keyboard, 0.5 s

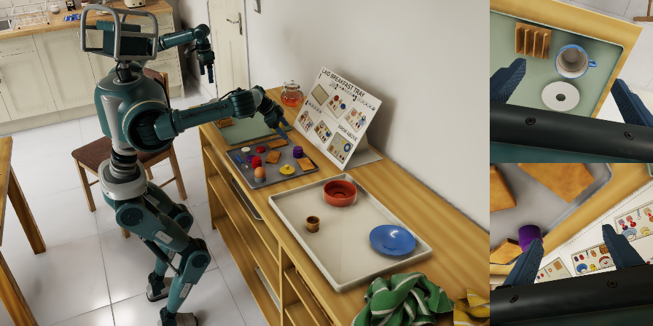R 113 886 1595, 54 84 8, 11 -17 98, 76. L -228 760 1928, 0 100 0, -40 0 92, 110. Base. Camera 976, -3 55 84, 100 6 0

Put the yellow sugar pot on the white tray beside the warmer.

R> a8 f5 w132 k8 q23
